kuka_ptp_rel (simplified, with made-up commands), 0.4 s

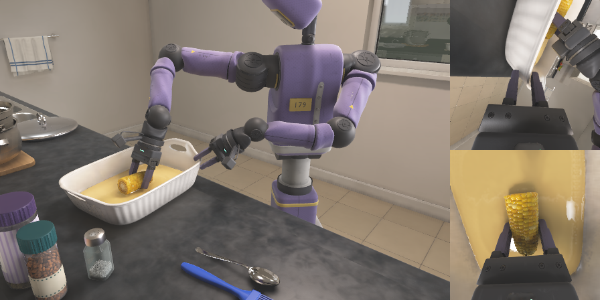R joints 57 111 -89 110 60 -39 -122, 219 -488 943, 30 -33 -89, -63 -77 8, 43. L joints 54 -21 -87 79 -125 41 -95, 177 -319 975, -14 -83 -55, -8 -54 84, 20. Torso joints 413. Camera 1047 -295 1366, -92 5 -38, 5 100 -1

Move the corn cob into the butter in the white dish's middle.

R: PTP_REL {A1 0.01, A2 0.27, A3 0.25, A4 0.37, A5 0.18, A6 -0.23, A7 -0.08}
R: GRIP(68.0)
L: GRIP(16.0)
